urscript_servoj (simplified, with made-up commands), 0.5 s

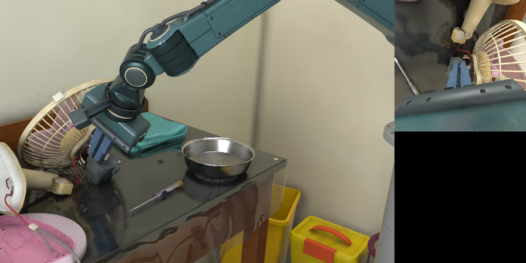R joints -17 57 71 37 30 -69, 643 38 79, 37 -44 -82, 76 -36 53, 5. Camera 537 856 426, -8 -93 -35, -100 7 4
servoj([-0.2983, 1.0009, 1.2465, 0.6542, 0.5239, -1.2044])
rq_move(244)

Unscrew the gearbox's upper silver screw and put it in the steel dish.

servoj([-0.3071, 0.9764, 1.2660, 0.6603, 0.5316, -1.2026])
rq_move(255)
